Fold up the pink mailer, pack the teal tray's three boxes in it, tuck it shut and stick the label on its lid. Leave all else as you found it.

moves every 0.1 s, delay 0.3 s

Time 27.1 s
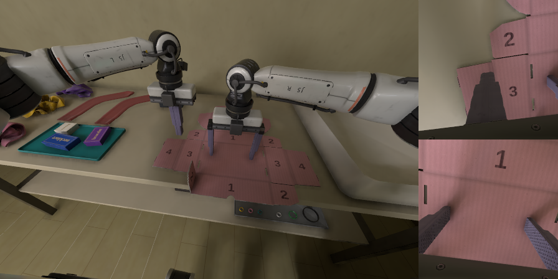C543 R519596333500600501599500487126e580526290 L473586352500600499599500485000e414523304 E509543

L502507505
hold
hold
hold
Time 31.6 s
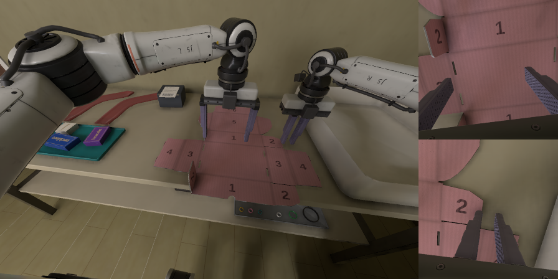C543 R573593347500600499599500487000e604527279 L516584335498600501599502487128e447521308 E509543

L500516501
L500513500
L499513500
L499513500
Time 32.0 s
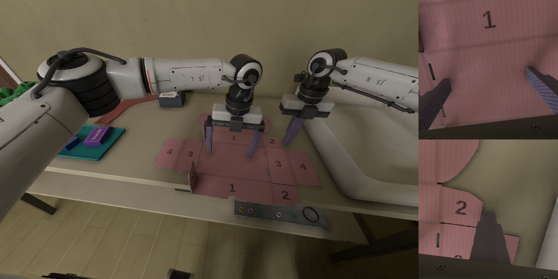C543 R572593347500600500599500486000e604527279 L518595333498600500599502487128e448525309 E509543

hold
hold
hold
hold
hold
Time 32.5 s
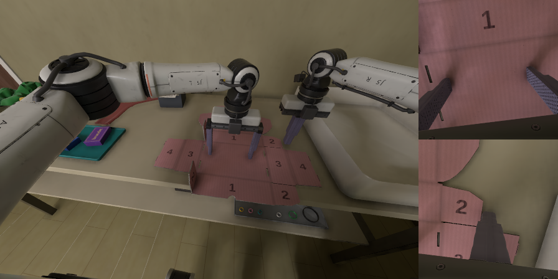C543 R573593347500600500599500486000e604527279 L518596334500600500599500487127e447526309 E509543

R501502502
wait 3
R501506501
R502511501
R500510501
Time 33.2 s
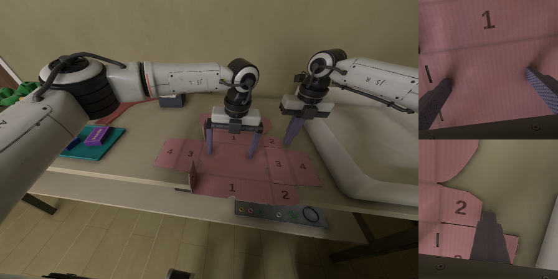C543 R573593347500600500599500486000e604528279 L518596334500600500599500487127e448526309 E509543

R497506501
R495503501
R494501502
R495497502
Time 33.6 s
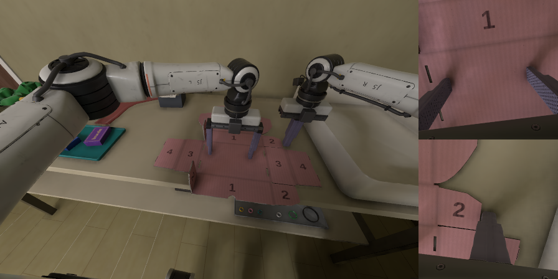C543 R572597347500600500599500486000e604529279 L518596334500600500599500487127e447526309 E509543

R494493502
R492486502
R489480503
R483476504
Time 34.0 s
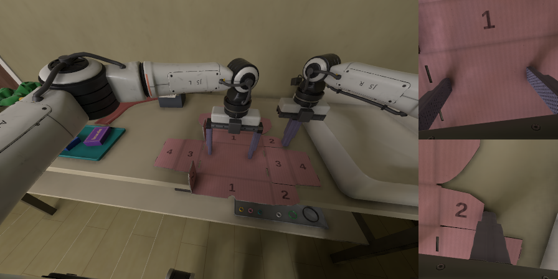C543 R572596347501600500599499486000e603529280 L518596334500600500599500487127e447526309 E509543

R475478505501499503500
R465488506501499507500e488493506
R457501507501499511500
R458509507501500510500
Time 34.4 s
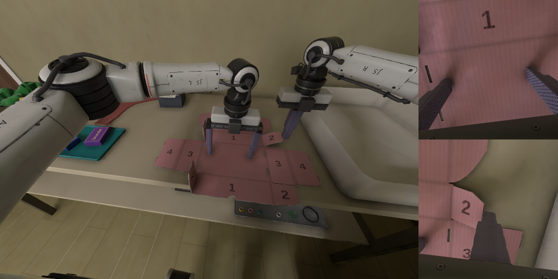C543 R567585348501600500599499486000e599524282 L518596334500600500599500487127e447526310 E509543

R461511507502500510500
R467517506501500507500
R475521505500500504500
R484520504
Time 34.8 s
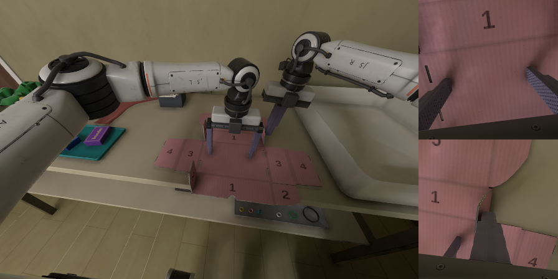C543 R549586350486599502598514487000e595526284 L518596334500600500599500487127e448526309 E509543

R492517502
R497511502
R501503501
R510486500500500500500
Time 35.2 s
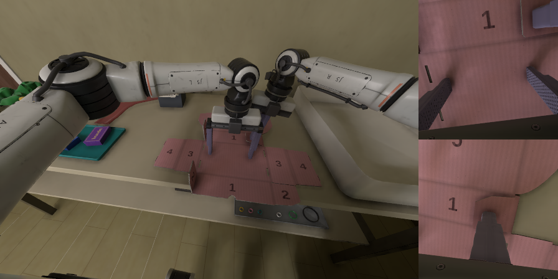C543 R541593352483599502598517487000e591529286 L518596334500600500599500487127e448526309 E509543

R520466498500500499500
R527457496499500496500
R532461494499500493500
R540476489498500491500
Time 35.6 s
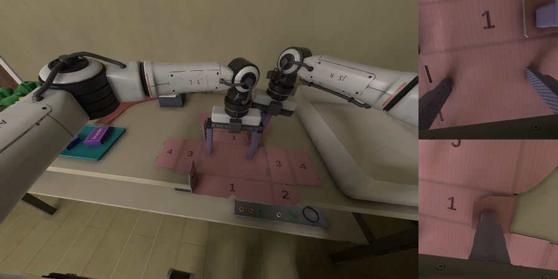C543 R544589351484599502598517487000e592529286 L518596334500600500599500487127e448526309 E509543

R546492483498500491500
R537505471498500493500
R522511460499500496500e535497474
R510514454499500498500e534500472
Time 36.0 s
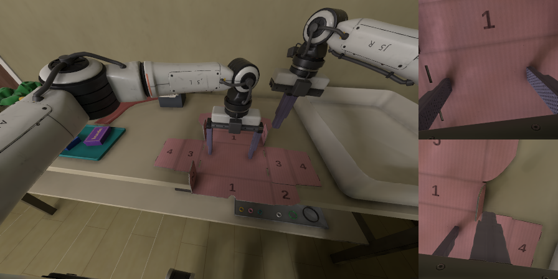C543 R559575347494600501599506487000e597520282 L518596334500600500599500487127e448526309 E509543

R502515452
R499516451
R498516451
R498516451
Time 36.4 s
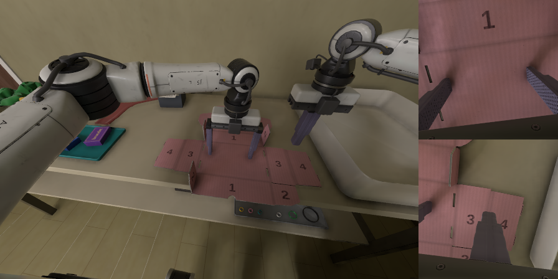C543 R568580329500600501599500487000e612520271 L518596334500600500599500487127e447526309 E509543

R498517453
R497521464e512506482
R497524478
R498516490
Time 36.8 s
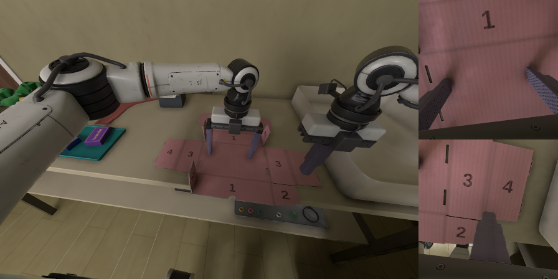C543 R568587304500600501599500487000e625524256 L518596334500600500599500487127e447526309 E509543

hold
hold
hold
R500506501
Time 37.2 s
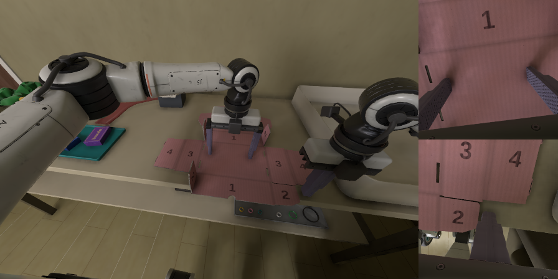C543 R567593298500600500599500487000e627526253 L518596334500600500599500487127e447526309 E509543

R500511501
R498510502
R496506502
R495502502
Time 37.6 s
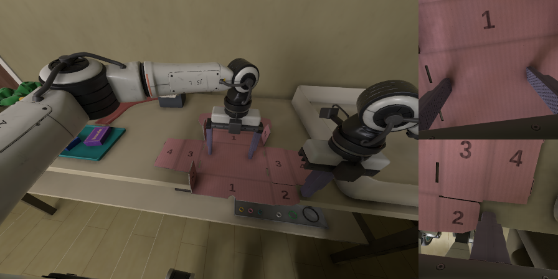C543 R567595298500600500599500487000e627526253 L518596334500600500599500487127e448526309 E509543

R493501502
R495497502
R495493502
R493486502
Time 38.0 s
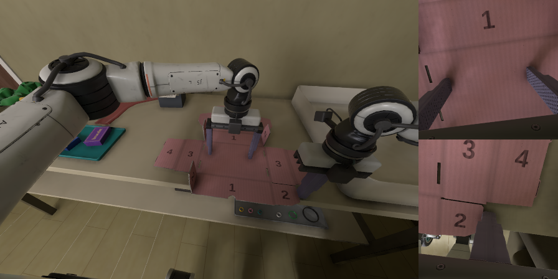C543 R565597298501600500599499487000e626527255 L518596334500600500599500487127e447526309 E509543

R490480503 L500513500
R484476504
R477477505
R467487507501500507500e488490513
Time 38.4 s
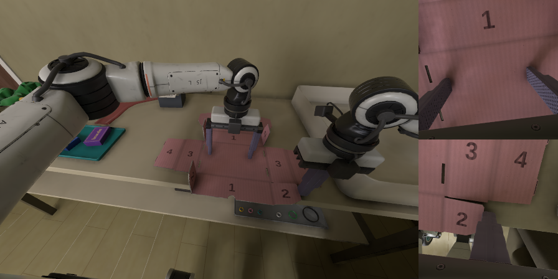C543 R564592298501600500599499486000e625526256 L518596334500600500599500487127e447526309 E509543

R459500508502499511500
R459509507502500511500
R461511506502500510500
R467516506501500507500
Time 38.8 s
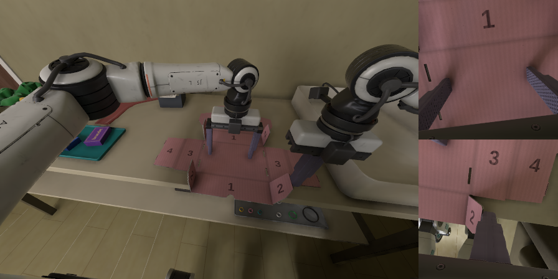C543 R553584300496600500599504487000e621520261 L518596334500600500599500487127e448526309 E509543

R475520505500500504500
R485520504
R492517502
R497511501500500501500
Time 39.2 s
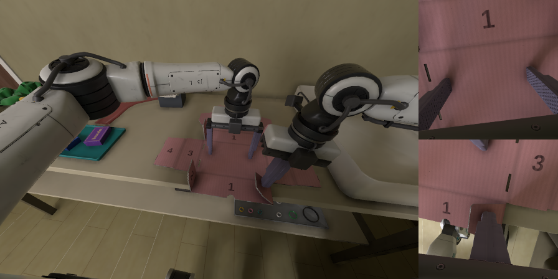C543 R537590302485599502598516487000e616524267 L519596334500600500599500487127e448526309 E509543

R501503500
R509489497
R519474491
R525475479e521488472
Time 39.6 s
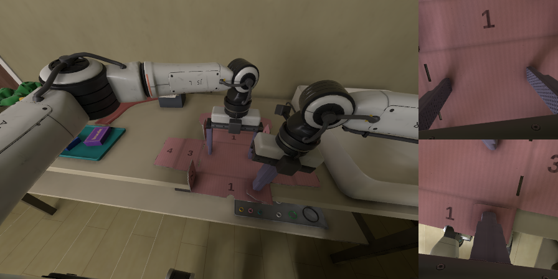C543 R534595302483599503598517487000e614527271 L518596334500600501599500487127e448526310 E509543

R523487468
R513500465
R503509469
R499508482
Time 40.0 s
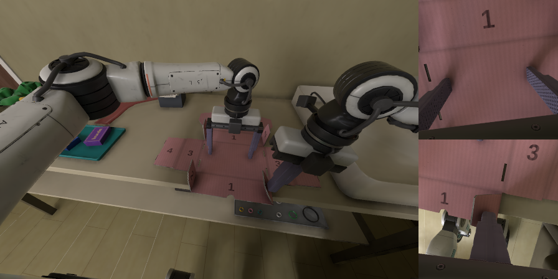C543 R542586295483598503598517487000e620523263 L518596334500600500599500487127e448526309 E509543

R500504495
hold
hold
hold
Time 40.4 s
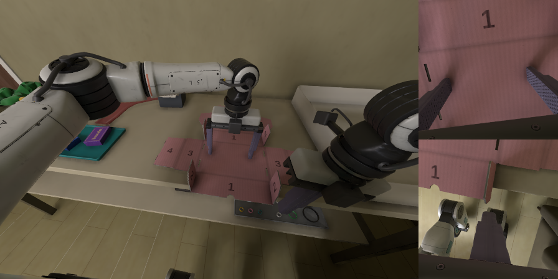C543 R544588284483599503598517487000e626524255 L518596334500600500599500487127e448526309 E509543

hold
R499500510500501500500
R499498519
R500494518500501500500
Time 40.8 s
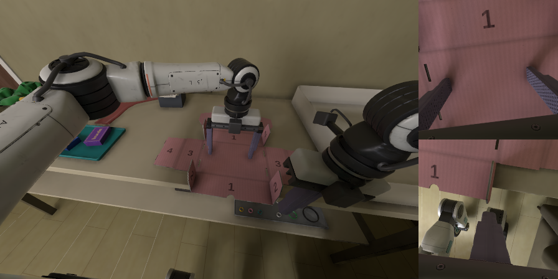C543 R544588284483599502598517487000e625524255 L518596334500600500599500487127e448526309 E509543

R501490513
R503487517
R504486522
R505487527e495493505
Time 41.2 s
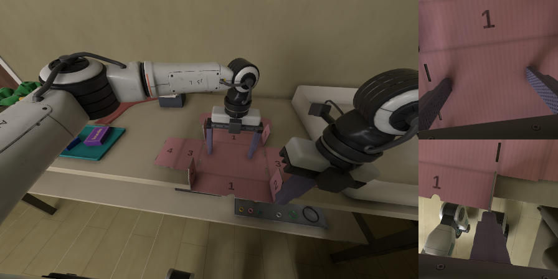C543 R543586289483599502597517486000e624524258 L518596334500600501599500487127e448526309 E509543

R505490531e494495507
R506496534e493498509
R506502535e493501510
R506507532e493503510
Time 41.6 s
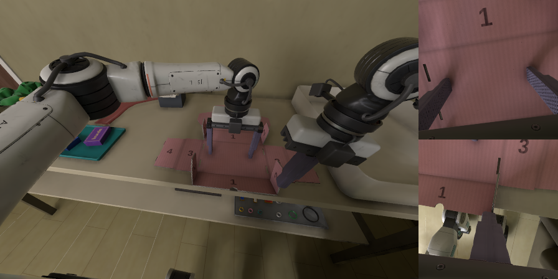C543 R545579298483599502597517486000e622521260 L519596334500600501599500487127e448526310 E509543

R506510528e493502509
R505510521e495503507
R504510515 L498511498
R502509508500500500500 L493497496500501501500
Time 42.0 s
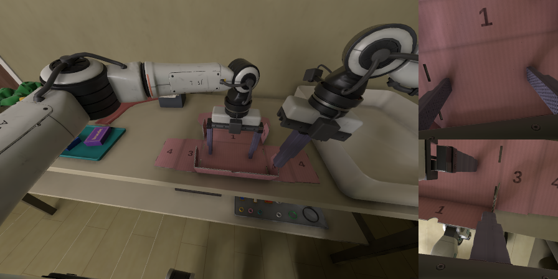C543 R547578313483598503597517485000e618521265 L519596334500600501599500487127e448526309 E509543

R501509502 L489481492501502500500
L490467488504501499500
R501508499 L492465484507501499500
L494468482510501499500
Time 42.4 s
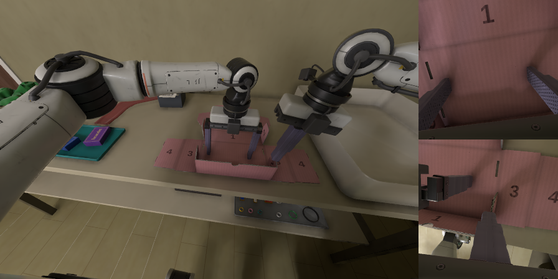C543 R547580316482598503597518485000e616522266 L517595332500600501599500486128e446525309 E509543

L495471479511500499500
L497479474512500499500
L498489471514500499500
L501501475511500499500
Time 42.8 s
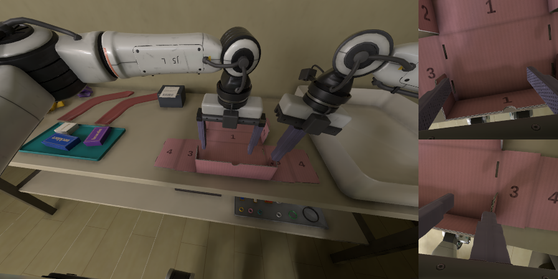C543 R547580317482598503597518485000e617522266 L513578323502599516599500485128e437514306 E509543

L503510482507500500500
L503513492504500500500
L502512499501500500500
L500512502
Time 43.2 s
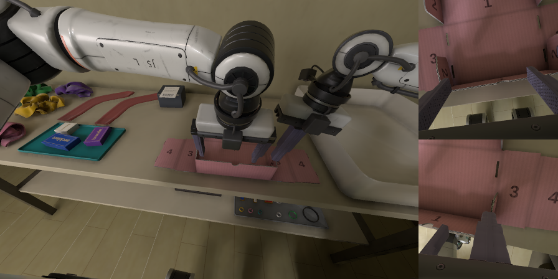C543 R547580317482598503597518485000e616522267 L513576314504595532599501485128e436508305 E509543

R502506500499501499540 L500512503
R508495508498506499540 L500513503
R514483519498513499540
R512483525498522499540
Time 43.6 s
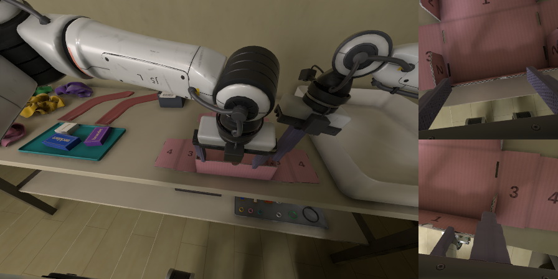C543 R548580317483598504597518485000e617522267 L514579313504593535599501485128e438509305 E509543

R506493526497528498540
R503500526497531497535
R501502525497532497500
R501502525497532498500e482491512
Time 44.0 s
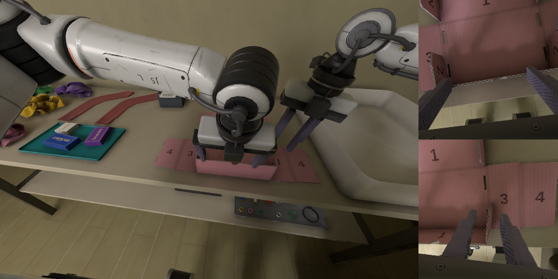C543 R552574325485599504591515460050e614520268 L514579313504593536599501485128e438509305 E509543

R502501525497531498500 Le502501500
R502501525498531497500
R501502525498532497500
R501502525497532498500
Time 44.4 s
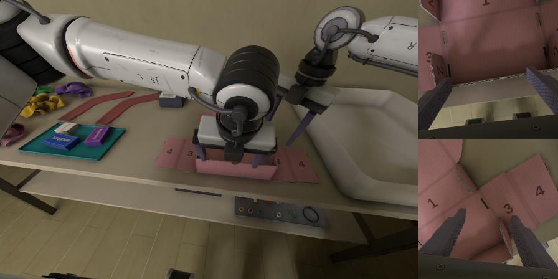C543 R552574336491600504561509422075e606516274 L514579313504593536599501485128e438509305 E509543

R502504525497531498500
R502512524497530498500
R501521521498527498500
R501529513499516498500
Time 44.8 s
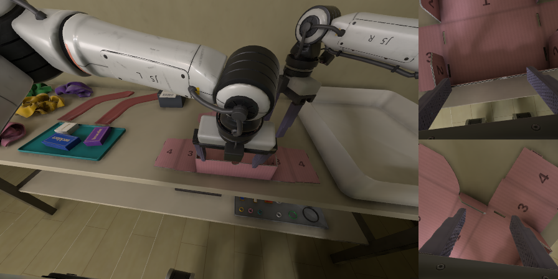C543 R553575346497600502517503402075e596515281 L514579313504593536599501485128e438508305 E509543

R501532506500505499500
R500521502
hold
R501502501
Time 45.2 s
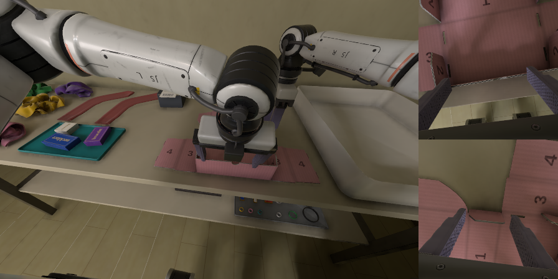C543 R553584353500600499485499401075e586519286 L514579313504593536599501485128e438508305 E509543

hold
hold
R500501501
R499500499500499500500
R497499495500497500500
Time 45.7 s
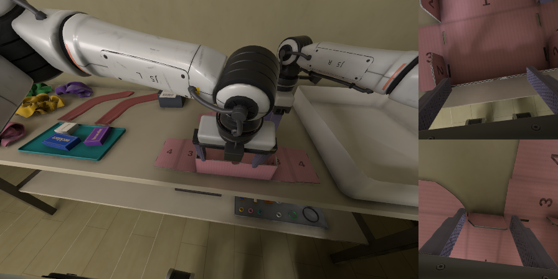C543 R553588353500600500485500401075e587521287 L514579313504593536599501485128e438508305 E509543

R497497493500497500500
R498493492
R498489488
R498487483
R497488477
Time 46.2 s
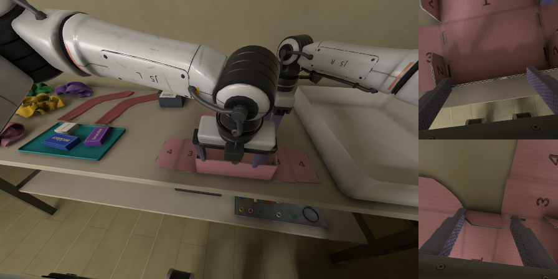C543 R552587352501600501488501401076e589520286 L514579313504593536599501485128e438508305 E509543

R497491472
R497496470e515491488
R497500469
R497505470
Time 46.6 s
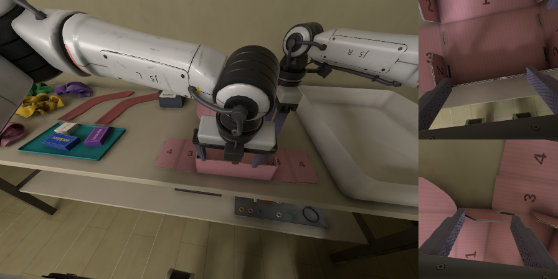C543 R551580346500600503488503401077e594516282 L514579313504593536599501485128e438508304 E509543

R497508474
R498509480
R499509486
R499510491
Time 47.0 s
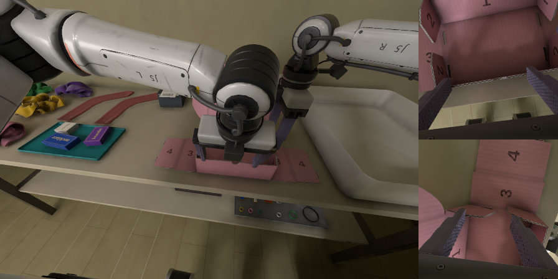C543 R550577334501600503488503401076e601512277 L514579313504593536599501485128e438508305 E509543

R500512496
R500512499 L495504502497498501460
L487487504494497501460
L471478511492496501460
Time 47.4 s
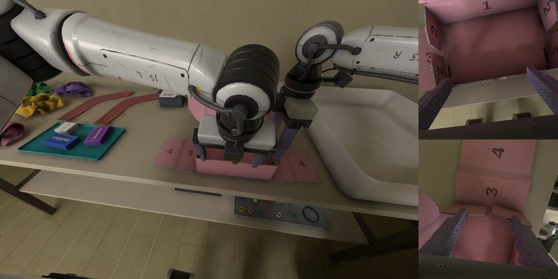C543 R549580327501600502488502401074e604513275 L514579313504593536599501485128e438508305 E509543

L459484517489498501500
L451496521487499501500
L448500522487500501460
L449500522488500502460
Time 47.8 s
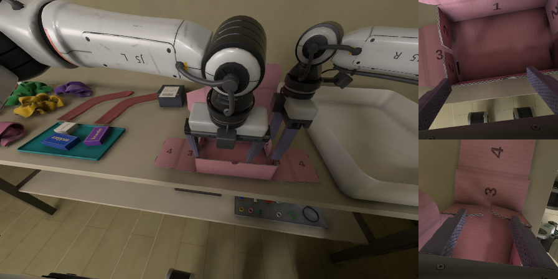C543 R549580327500600502488502401074e604513275 L507573315502596529599501489128e431507304 E509543

L449502522489500502460
L451509523491500502460e471512490
L454519524494500501460e474513490
L457527525497500501460e477516491
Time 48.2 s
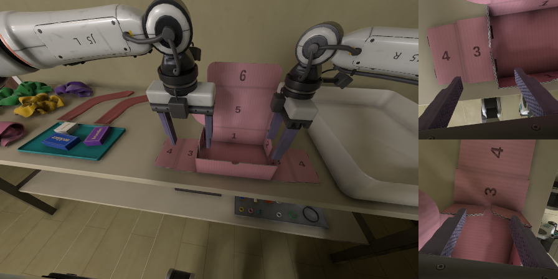C543 R549580327500600501488501401074e604513275 L482572325501600508599500489088e408515300 E509543

L459532525499500501460e479517491
L467534522500500501478
L478534516
L488527510
